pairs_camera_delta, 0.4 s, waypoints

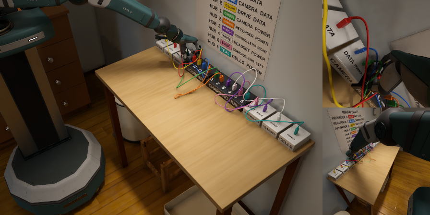R 151 -228 1477, 32 85 41, 81 -47 36, 10, tips 17 29 106, 19 64 107, 7 43 70. Base. Camera 897, -5 -73 -68

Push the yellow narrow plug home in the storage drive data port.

position x=-6 y=-32 z=-23 rotation rx=+0.0 ry=-0.3 rz=-0.4 grip=+6 thumb thumb_x=+0 thumb_y=-4 thumb_z=+0 index index_x=-2 index_y=+5 index_z=+1 middle middle_x=-1 middle_y=+0 middle_z=+5 | base forward=+0 left=+0 turn_left=+0.0
